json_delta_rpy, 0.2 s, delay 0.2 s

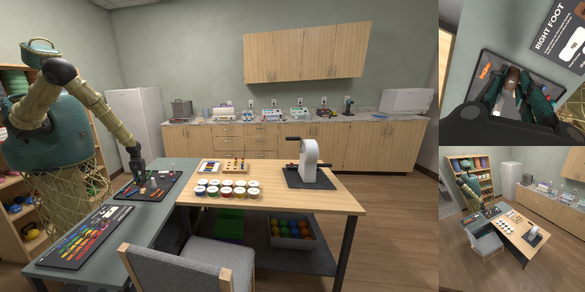R 631 -113 142, 1 0 -100, -99 -15 0, 25. Base. Camera 1313 -1060 712, -16 93 -33, 99 15 -6

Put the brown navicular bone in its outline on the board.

{"arm": {"position": {"x": -10.9, "y": -22.5, "z": 0.0}, "rotation": {"roll": 0.1, "pitch": 0.2, "yaw": 8.1}, "grip": 0.12}}
